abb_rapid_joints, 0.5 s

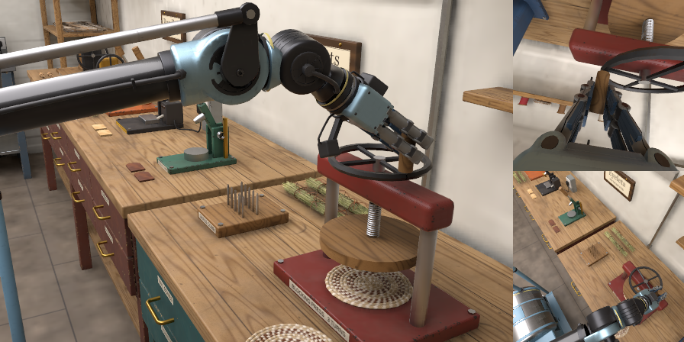R joints -80 15 81 6 34 -9, 404 857 1227, 8 82 -56, -100 10 0, 24. Camera 1021 255 1479, -83 44 -34, 46 89 0
MoveAbsJ [-79.5,14.6,80.5,6.4,34.5,-8.7], vmax, fine, tool0;
g_MoveTo 23.6;

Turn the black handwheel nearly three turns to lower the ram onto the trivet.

MoveAbsJ [-84.0,4.9,82.2,0.6,34.8,-1.5], vmax, fine, tool0;
g_MoveTo 0.0;
